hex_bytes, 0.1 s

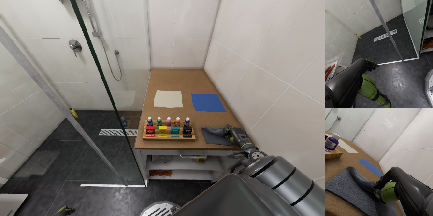R 389 556 384, 2 81 59, 2 -59 81, 0, tips 16 37 123, 22 50 126, 6 50 126, -12 47 122, -28 49 109. L -404 697 4, 7 99 -15, 45 -17 -88, 96, tips 15 12 123, 21 -106 124, 4 -106 125, -13 -107 122, -28 -104 102. Base. Head -27 42. Camera 1421, 0 67 74, 100 0 0

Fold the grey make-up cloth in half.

80283A80B800800800FFF800800800800800800800800800800800800800800800800800800800800800000800800800800800800800800800800800800800800800800800800800800
